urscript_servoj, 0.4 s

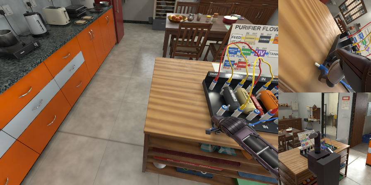R joints 31 54 -49 96 26 -60 37, 517 -306 10, -1 -23 -97, 100 3 -2, 4, tips 15 26 91, 17 48 92, 5 37 53, -8 34 49, -18 34 44. Torso joints 744. Base. Head 10 46. Camera 132 16 607, 69 12 -72, 18 -98 0
servoj([0.5441, 0.9367, -0.8485, 1.6813, 0.4553, -1.0411, 0.6377])
rq_move(242)
set_thumb([0.015, 0.026, 0.091])
set_index([0.017, 0.048, 0.092])
set_middle([0.005, 0.037, 0.053])
set_ring([-0.008, 0.034, 0.049])
set_little([-0.018, 0.034, 0.044])
set_torso([0.744])
set_base([0.000, 0.000, 0.0000])
set_head([0.1787, 0.7976])

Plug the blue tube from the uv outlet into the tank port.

servoj([0.4892, 1.0204, -0.8267, 1.6846, 0.4944, -0.9582, 0.6291])
rq_move(255)
set_thumb([0.016, 0.041, 0.083])
set_index([0.018, 0.034, 0.083])
set_middle([0.005, 0.038, 0.053])
set_ring([-0.008, 0.035, 0.048])
set_little([-0.018, 0.034, 0.043])
set_base([0.000, 0.000, -0.0017])
